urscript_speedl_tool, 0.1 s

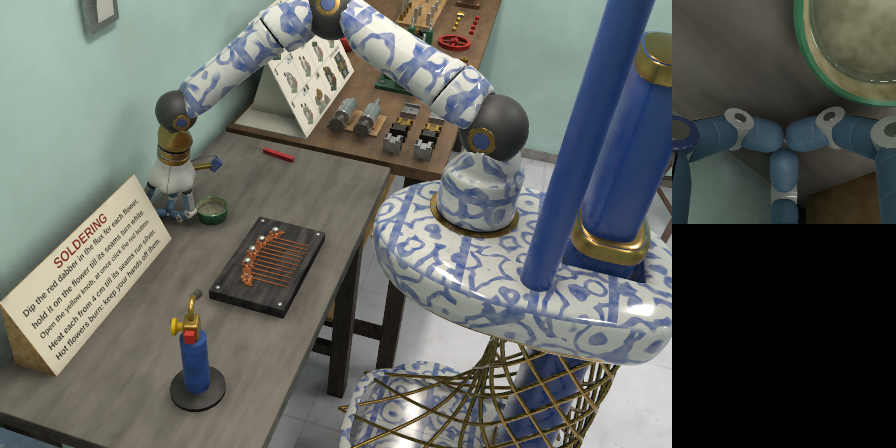R -288 817 1061, -16 98 8, 0 8 -100, 6, tips 0 -9 133, 9 5 132, -12 7 132. Base. Camera 821, 4 61 79, 100 -6 0

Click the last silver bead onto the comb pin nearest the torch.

speedl(in_tool([0.034, 0.019, -0.006, -0.06, 0.07, 0.39]), a=5)
rq_move(255)
set_thumb([0.000, 0.000, 0.000])
set_index([0.000, 0.000, 0.000])
set_middle([0.000, 0.000, 0.000])
set_base([0.000, 0.000, 0.00])
